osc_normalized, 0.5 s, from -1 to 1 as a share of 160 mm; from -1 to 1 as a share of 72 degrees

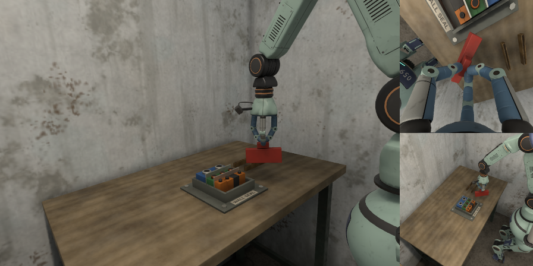R 374 -36 161, -1 1 -100, 55 -84 -1, 6, tips 0 -17 145, 7 6 142, -2 7 145. Base. Camera -130 624 397, 77 -59 -24, -62 -78 -6

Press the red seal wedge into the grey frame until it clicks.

[0.058, 0.643, -0.028, 0.007, -0.015, 0.637, 0.37, 0.000, 0.000, 0.000, 0.000, 0.000, 0.000, 0.000, 0.000, 0.000, 0.000, 0.000, 0.000]
